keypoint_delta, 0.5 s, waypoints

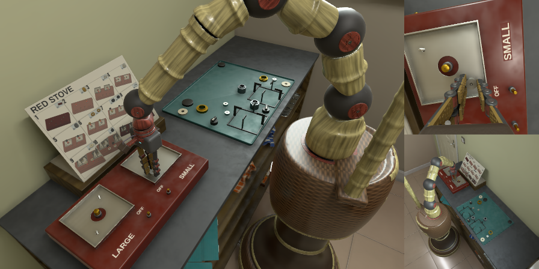R -182 714 613, 0 100 0, 78 0 -63, 22. Base. Camera 816, -1 67 74, 100 2 0

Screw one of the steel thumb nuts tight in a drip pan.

R499500501525500503476500496 B500500500
